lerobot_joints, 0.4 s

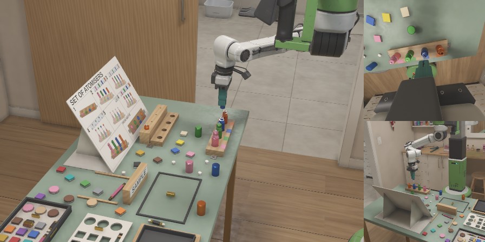R joints 82 72 -105 137 66 -94 53, 677 -118 950, 0 0 -100, 6 -100 0, 2. Torso joints 494. Base. Camera 307 1515 1804, 27 -83 -49, -95 -32 2
{"j1.pos": 82.1, "j2.pos": 71.5, "j3.pos": -105.2, "j4.pos": 137.4, "j5.pos": 66.5, "j6.pos": -93.6, "j7.pos": 53.3, "grip.pos": 3, "t1.pos": 494.1, "forward.pos": 0.0, "left.pos": 0.0, "turn_left.pos": 0.0}

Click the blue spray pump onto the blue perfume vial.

{"j1.pos": 82.7, "j2.pos": 69.1, "j3.pos": -109.7, "j4.pos": 134.8, "j5.pos": 61.6, "j6.pos": -91.5, "j7.pos": 51.7, "grip.pos": 0, "t1.pos": 494.1, "forward.pos": 0.1, "left.pos": 0.0, "turn_left.pos": 0.0}
